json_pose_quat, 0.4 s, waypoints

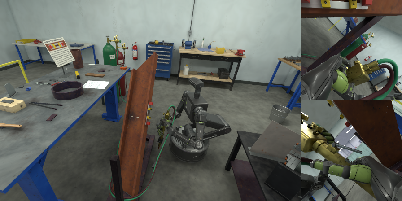R 376 102 448, -59 80 11, 79 54 31, 79, tips 115 6 68, 21 100 126, 4 100 126, -12 100 121, -33 99 105. L 365 78 651, -46 -89 1, -89 46 0, 22, tips 3 -24 122, 18 -77 126, 6 -45 63, -10 -43 56, -22 -42 51. Base. Camera 743 1473 1703, -11 -86 -50, -99 11 3
{"right": {"position": [0.376, 0.102, 0.448], "rotation": [0.605, -0.204, -0.634, -0.437], "gripper": 0.079, "thumb": [0.115, 0.006, 0.068], "index": [0.021, 0.100, 0.126], "middle": [0.004, 0.100, 0.126], "ring": [-0.012, 0.100, 0.121], "little": [-0.033, 0.099, 0.105]}, "left": {"position": [0.365, 0.078, 0.651], "rotation": [0.606, 0.368, -0.601, 0.369], "gripper": 0.022, "thumb": [0.003, -0.024, 0.122], "index": [0.018, -0.077, 0.126], "middle": [0.006, -0.045, 0.063], "ring": [-0.010, -0.043, 0.056], "little": [-0.022, -0.042, 0.051]}, "base": [0.000, 0.000, 0.000]}

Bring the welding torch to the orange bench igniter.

{"right": {"position": [0.370, 0.107, 0.446], "rotation": [0.604, -0.205, -0.628, -0.445]}, "left": {"position": [0.365, 0.078, 0.654], "rotation": [0.605, 0.366, -0.601, 0.373], "gripper": 0.007, "thumb": [0.017, -0.057, 0.111], "index": [0.020, -0.041, 0.114], "ring": [-0.011, -0.042, 0.056], "little": [-0.021, -0.042, 0.051]}, "base": [0.000, 0.000, 0.001]}
